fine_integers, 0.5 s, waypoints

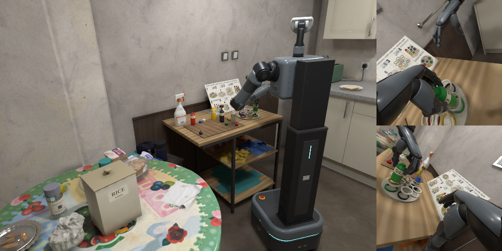R 707 -160 135, 7 28 -96, 26 92 29, 96, tips 17 -13 122, 29 106 123, 6 107 125, -18 107 121. L 540 13 127, 1 -1 -100, -99 17 -1, 32, tips 16 -20 124, 26 -69 125, 6 -69 125, -14 -43 56. Base. Camera -1325 986 762, 91 -18 -37, -21 -98 -5
70666,-16037,13486,4214,30457,4491,9600,1673,-1283,12174,2910,10637,12334,560,10692,12478,-1802,10730,12100,53997,1338,12707,-20201,24007,-182,3224,1636,-2026,12363,2555,-6937,12481,560,-6864,12508,-1355,-4269,5642,0,0,0

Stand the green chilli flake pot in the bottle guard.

70664,-16052,13484,4214,30457,4494,9545,1680,-1294,12232,2908,10647,12334,560,10708,12476,-1847,10723,12104,53944,1333,11675,-20199,24001,-187,1748,1753,-3733,12047,2459,-6071,12285,560,-5988,12179,-1339,-4232,5675,7,1,-1
